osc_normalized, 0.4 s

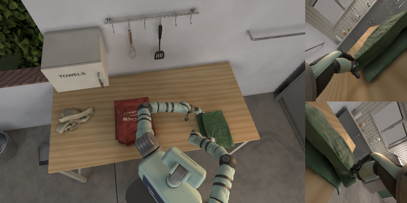R 467 34 857, 15 -29 -95, 83 -48 28, 0, tips 13 33 105, 19 44 106, 4 31 101. L 566 258 844, 24 -13 -96, -83 48 -28, 0, tips 18 -58 97, 17 -67 105, 5 -27 98. Base. Camera -133 -39 2335, 29 36 -89, 78 -62 0

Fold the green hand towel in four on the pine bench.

[-0.044, 0.025, -0.056, 0.000, 0.000, 0.000, 1.00, 0.000, 0.000, 0.000, 0.000, 0.000, 0.000, 0.000, 0.000, 0.000, -0.043, 0.024, -0.057, 0.000, 0.000, 0.000, 1.00, 0.000, 0.000, 0.000, 0.000, 0.000, 0.000, 0.000, 0.000, 0.000, 0.000, 0.000, 0.000]
